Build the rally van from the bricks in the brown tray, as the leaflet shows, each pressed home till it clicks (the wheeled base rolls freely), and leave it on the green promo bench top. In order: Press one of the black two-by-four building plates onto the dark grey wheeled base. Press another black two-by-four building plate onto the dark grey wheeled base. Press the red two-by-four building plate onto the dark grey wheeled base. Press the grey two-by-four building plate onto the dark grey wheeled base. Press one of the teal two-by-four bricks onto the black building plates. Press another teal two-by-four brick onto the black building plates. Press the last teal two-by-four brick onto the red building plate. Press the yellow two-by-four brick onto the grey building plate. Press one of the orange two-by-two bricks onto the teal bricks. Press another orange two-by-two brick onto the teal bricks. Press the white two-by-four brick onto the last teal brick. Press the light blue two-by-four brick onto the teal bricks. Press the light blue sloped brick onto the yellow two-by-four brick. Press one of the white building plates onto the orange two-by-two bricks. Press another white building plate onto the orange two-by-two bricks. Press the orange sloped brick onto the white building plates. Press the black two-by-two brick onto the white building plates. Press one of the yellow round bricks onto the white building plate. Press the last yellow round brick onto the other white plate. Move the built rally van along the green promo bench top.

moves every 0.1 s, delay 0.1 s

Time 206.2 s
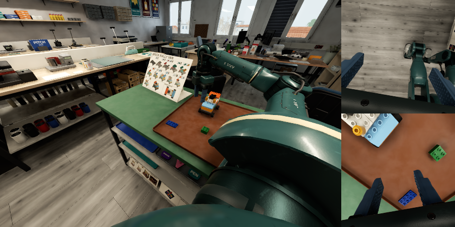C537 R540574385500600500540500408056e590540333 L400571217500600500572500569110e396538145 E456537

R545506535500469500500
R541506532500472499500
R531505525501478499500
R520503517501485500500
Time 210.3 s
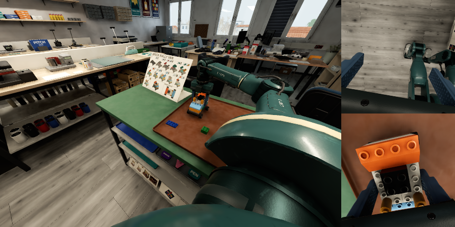C537 R541591400501600500581500442067e584544337 L400571217500600500572500569110e396538145 E456537

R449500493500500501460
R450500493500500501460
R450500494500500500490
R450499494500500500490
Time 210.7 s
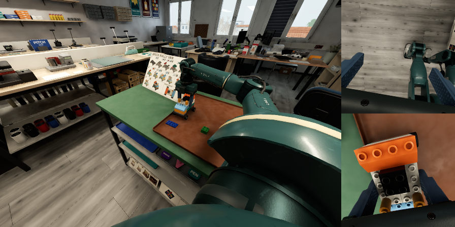C537 R519590397501600500581500442063e573546343 L400571217500600500572500569110e396538145 E456537

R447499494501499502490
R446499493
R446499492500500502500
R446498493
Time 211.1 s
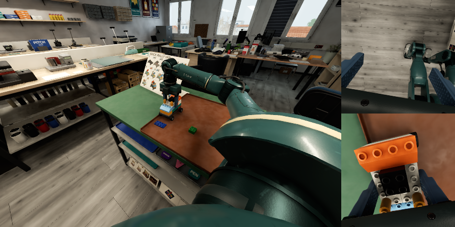C537 R499590394503600500581498442063e558548349 L400571217500600500572500569110e396538145 E456537

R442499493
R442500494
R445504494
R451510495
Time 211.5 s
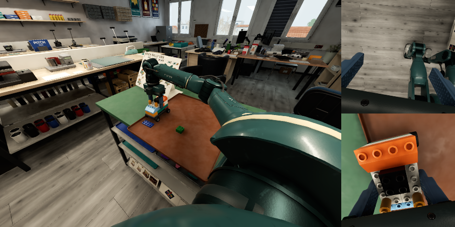C537 R478590391504600499581496441063e540548352 L400571218500600500572500569110e396538145 E456537

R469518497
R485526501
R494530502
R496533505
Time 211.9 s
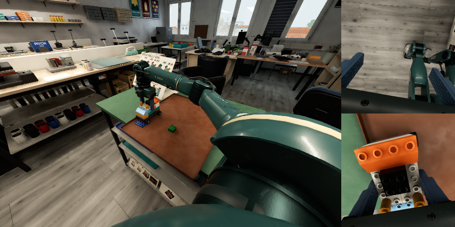C537 R467591390500600500581500441063e530549353 L399571218500600501572500569110e396538147 E456537

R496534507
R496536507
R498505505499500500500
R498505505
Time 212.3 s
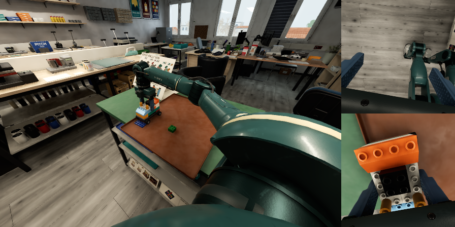C537 R467592390501600499581498441063e529550353 L399571218500600501572499569110e396538147 E456537

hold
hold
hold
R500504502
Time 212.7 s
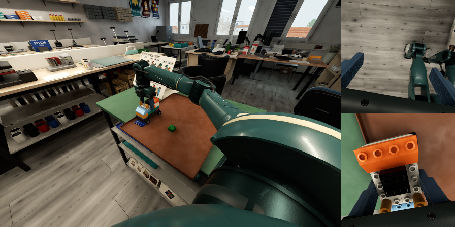C537 R468591389501600499580499440063e530549351 L400571218500600500572500569110e396538145 E456537

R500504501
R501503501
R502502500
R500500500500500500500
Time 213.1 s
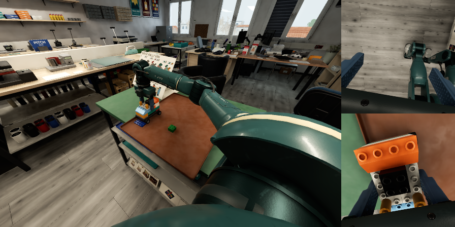C537 R468591389501600499580499440063e531549351 L400571218500600500572500569110e396538145 E456537

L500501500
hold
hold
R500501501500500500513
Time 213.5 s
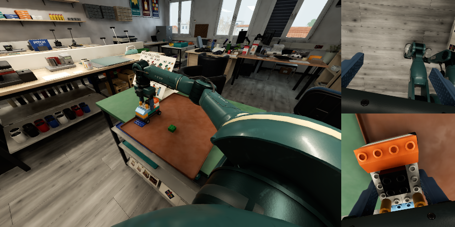C537 R468591389501600499580499440063e531549351 L400571217500600500572500569110e396538145 E456537

hold
hold
hold
hold
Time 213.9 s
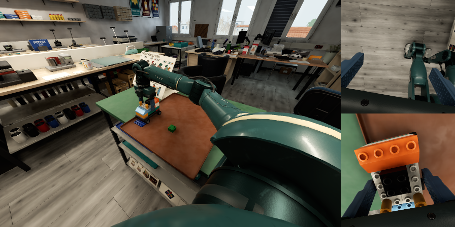C537 R468591389501600499580499440076e531549351 L400571217500600500572500569110e397538145 E456537

R501506500500500501500
R502515499
R502519499501500501500
R501518500
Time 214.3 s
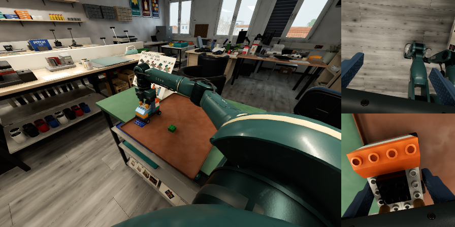C537 R468595389500600499580500440076e532550351 L400571217500600500572500569110e396538145 E456537

R500511500
R500505500
hold
R500500500500500500460
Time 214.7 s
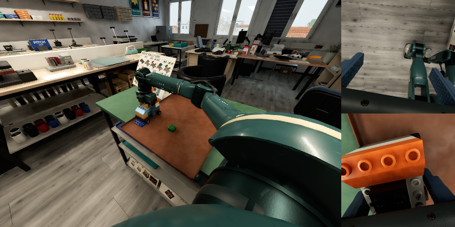C537 R468599389499600500580501440076e533553351 L400571217500600500572500569110e397538145 E456537

R500500500500500500460
R500500500500500500460
R500500500500500500490
R500500500500500500490
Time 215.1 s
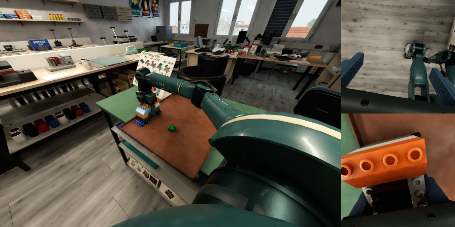C537 R468599389500600500580500440063e533553351 L400571217500600500572500569110e397538145 E456537

R500500500500500500490
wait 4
R501493499
R502487499
R501483499
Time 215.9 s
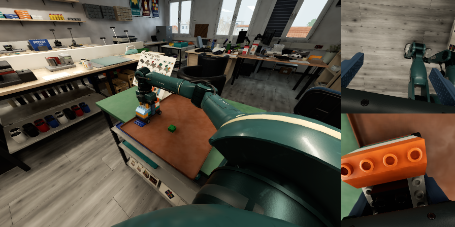C537 R468598389500600500580500440063e533552351 L400571217500600500572500569110e397538145 E456537

R501482498
R501483499
R501485499
R501491499
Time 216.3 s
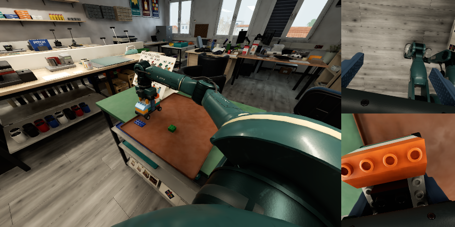C537 R469591388499600500580500440063e534549351 L400571217500600500572500569110e397538145 E456537

hold
hold
hold
R500499500500494500500
R500499500500487500500
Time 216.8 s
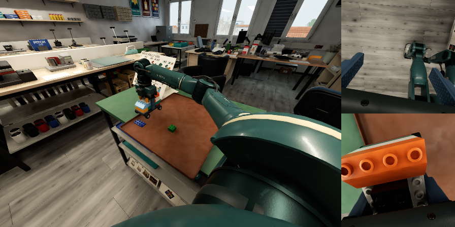C537 R469589388500600500580500440063e534549351 L400571217500600500572500569110e397538145 E456537

R500498500500480500500
R500498500500474500500
R500498500500471500500
R500499500500471500500
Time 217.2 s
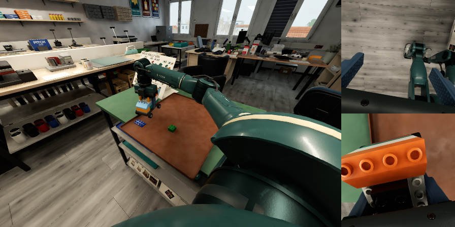C537 R469589388499600500594501466063e534548351 L400571217500600500572500569110e397538145 E456537

R500498500500471500500
R500498500500471500500
R500498500500472499500
R501498500500473499500
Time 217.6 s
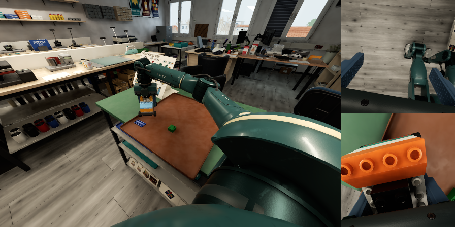C537 R469588388499600500600501509063e534547351 L400571217500600500572500569110e397538145 E456537

R500498500500478500500
R500499500500485500500
R500499500500492500500
hold
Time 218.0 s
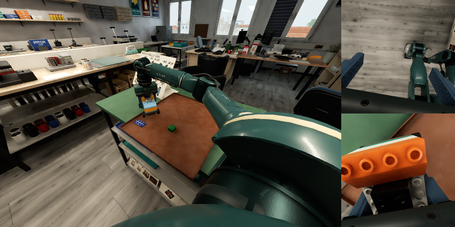C537 R469588388499600500591500540063e534547351 L400571217500600500572500569110e396538145 E456537

hold
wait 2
B501500500
B502500499
B503501499
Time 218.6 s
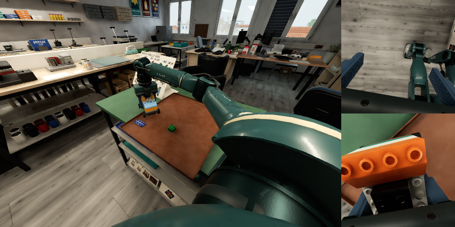C537 R469588388499600500590500543063e534546351 L400571217500600500572500569110e396538145 E456537

B503501498
B504501498
B505502497
B506502497
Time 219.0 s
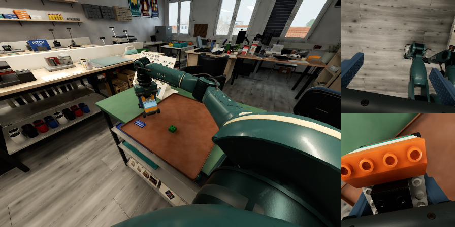C537 R469588388499600500590500543063e534547352 L400571217500600500572500569110e397538145 E456537

B506502496
B507502496
B507502496
B508502496
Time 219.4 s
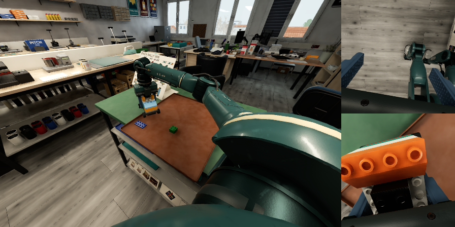C537 R469588388499600500590500543063e534547351 L400571217500600500572500569110e396538145 E456537

B509502495
B509503495
B509503495
R500499499 B510503495
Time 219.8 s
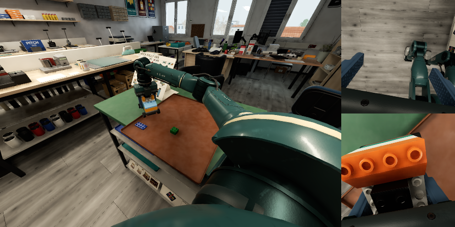C537 R469588388499600500590500543063e534546351 L400571217500600500572500569110e397538145 E456537

B510503495
B510503494
B510503494
B511503494
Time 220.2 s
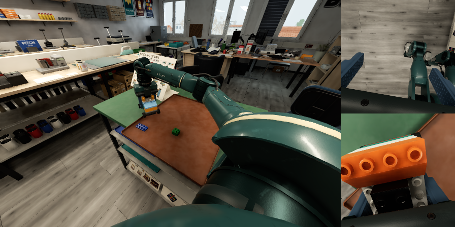C537 R469588388499600500590500543063e534547351 L400571217500600500572500569110e397538145 E456537

B511503494
B510503494
B510503495
B510503495
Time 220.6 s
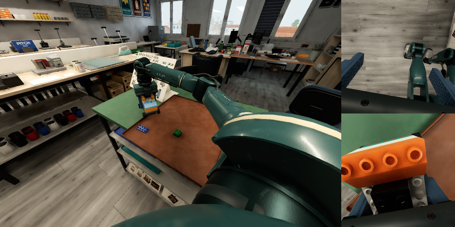C537 R469588388499600500590500543063e534547351 L400571217500600500572500569110e397538145 E456537

B510503495
B509503495
B509502495
B508502495
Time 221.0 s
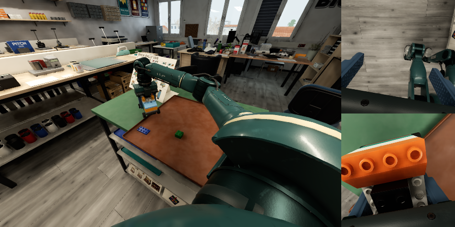C537 R469588388499600500590500543063e534547351 L400571217500600500572500569110e397538145 E456537

B508502496
B507502496
B507502496
B506502497
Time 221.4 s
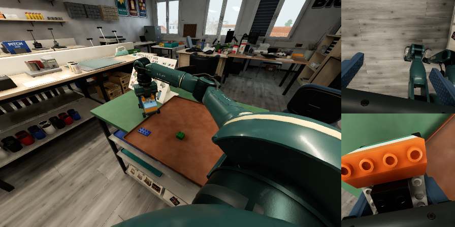C537 R469588388499600500590500543063e534547351 L400571217500600500572500569110e397538145 E456537

B505502497
B504502497
B504501498
B503501499
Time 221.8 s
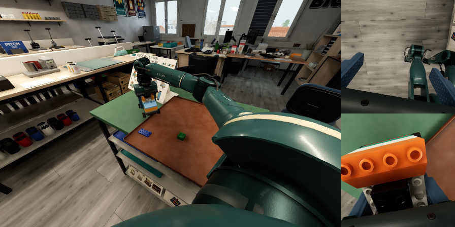C537 R469588388499600500590500543063e534547351 L400571217500600500572500569110e396538145 E456537

B502500499
B501500499
hold
B501501500
